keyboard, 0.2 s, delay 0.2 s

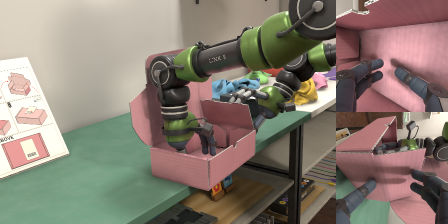R 165 277 950, -87 19 -46, -13 -98 -17, 58, tips 0 -36 145, 12 41 146, -12 38 146. L 66 347 856, 46 80 39, -52 60 -61, 19, tips 0 13 142, 12 -23 147, -12 -22 147. Base. Camera 1189, -1 26 97, 100 6 0

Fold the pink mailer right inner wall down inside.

R> a3 f3 s4 i6 l5 z3 index 0 -1 1 L> z44
